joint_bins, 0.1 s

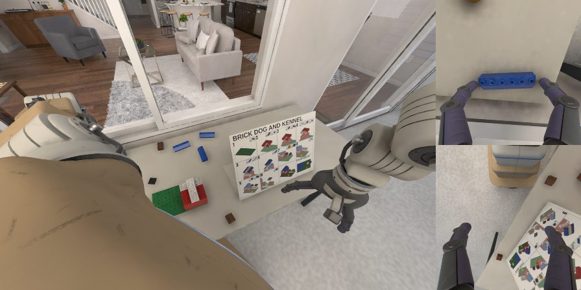R joints 115 -3 -106 95 -70 22 99, 344 -40 244, 0 0 -100, 0 100 0, 126, tips 0 -74 146, 0 74 147. L joints 24 81 -125 35 18 45 91, 45 782 20, 1 0 -100, -95 31 -1, 109, tips 0 63 146, 0 -63 147. Torso joints 494. Base. Head 42 48. Camera 79 57 642, 50 44 -75, 67 -74 0

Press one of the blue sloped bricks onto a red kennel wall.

128 128 128 128 128 128 128 255 128 128 128 128 128 128 128 127 129 126 127 130 128 209 128 124 128 128 132 128 128 128 128 128 128 128
